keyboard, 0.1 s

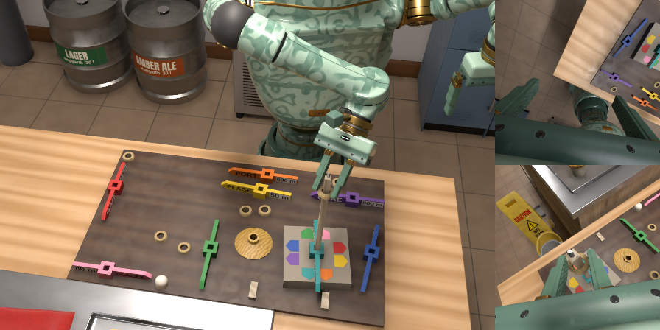R 152 835 701, -38 71 -59, -84 0 55, 30. L 462 737 833, 0 100 0, -100 0 -9, 110. Base. Camera 1890, 0 74 68, 100 1 0

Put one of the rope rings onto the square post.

R> f19 x7
